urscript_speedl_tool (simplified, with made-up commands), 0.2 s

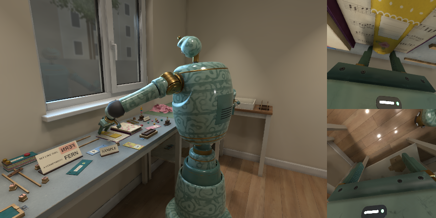R 645 476 1685, 0 100 0, -73 0 -68, 110. L -438 471 1222, -51 81 29, -50 0 -87, 49. Base. Camera 1268, 0 24 97, 100 0 0

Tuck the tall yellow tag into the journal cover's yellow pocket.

right: speedl(in_tool([0.000, 0.000, 0.000, 0.00, 0.00, 0.00]), a=5)
right: rq_move(0)
left: speedl(in_tool([0.004, -0.002, -0.001, 0.00, 0.01, -0.01]), a=5)
left: rq_move(106)
set_base([0.000, 0.000, 0.00])
